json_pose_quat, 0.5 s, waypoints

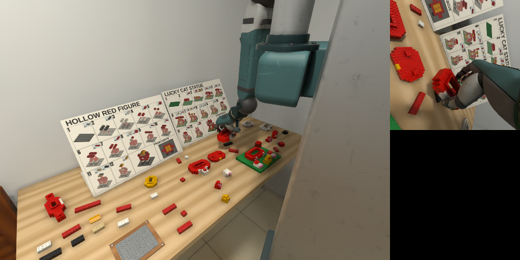R 350 421 86, 41 -3 -91, 9 100 1, 35, tips 15 12 124, 16 81 125, 6 44 64. Base. Camera -405 129 533, 75 47 -47, 52 -85 -3
{"arm": {"position": [0.350, 0.421, 0.086], "rotation": [0.209, 0.046, 0.977, -0.007], "gripper": 0.035, "thumb": [0.015, 0.012, 0.124], "index": [0.016, 0.081, 0.125], "middle": [0.006, 0.044, 0.064]}, "base": [0.000, 0.000, 0.000]}

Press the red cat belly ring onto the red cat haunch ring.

{"arm": {"position": [0.340, 0.293, 0.086], "rotation": [0.187, 0.141, 0.972, -0.029], "gripper": 0.021, "thumb": [0.016, 0.031, 0.122], "index": [0.017, 0.063, 0.123], "middle": [0.006, 0.044, 0.063]}, "base": [0.001, 0.000, 0.000]}
